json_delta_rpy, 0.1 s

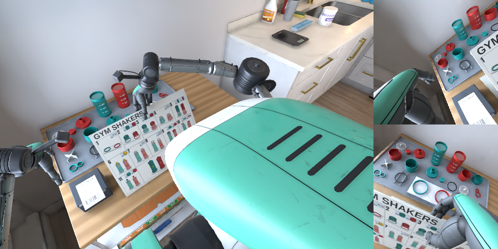R 546 -20 250, -33 25 -91, 93 -6 -35, 30, tips 15 24 124, 24 68 125, 6 69 125, -10 40 66, -21 39 60. L 500 312 270, 0 1 -100, -100 0 0, 96, tips 15 12 123, 23 -106 124, 6 -106 125, -10 -40 66, -22 -39 60. Base. Camera 19 159 786, 52 -40 -75, -62 -79 -2

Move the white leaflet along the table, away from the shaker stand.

{"right": {"grip": 0.23, "thumb": {"thumb_x": 0.0, "thumb_y": 1.3, "thumb_z": 0.0}, "index": {"index_x": 0.0, "index_y": -1.6, "index_z": 0.0}, "middle": {"middle_x": 0.0, "middle_y": -1.6, "middle_z": 0.0}}}
